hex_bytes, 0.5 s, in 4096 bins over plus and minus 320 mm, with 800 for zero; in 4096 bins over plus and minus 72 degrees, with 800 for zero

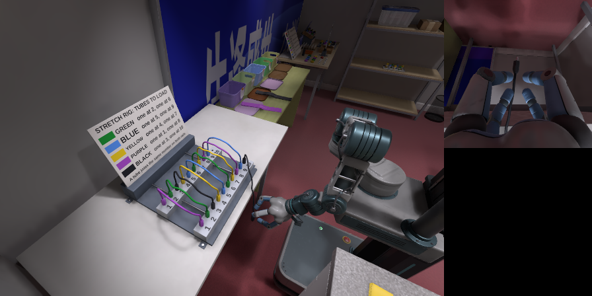R 174 814 490, -61 74 27, -76 -47 -44, 34, tips 0 -26 158, 26 0 158, 0 26 157, -27 0 157. Base. Camera 1515, 1 66 75, 100 -1 0

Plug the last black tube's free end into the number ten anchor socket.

7F47E28157C2850787C92800800800800800800800800800800800800800800800
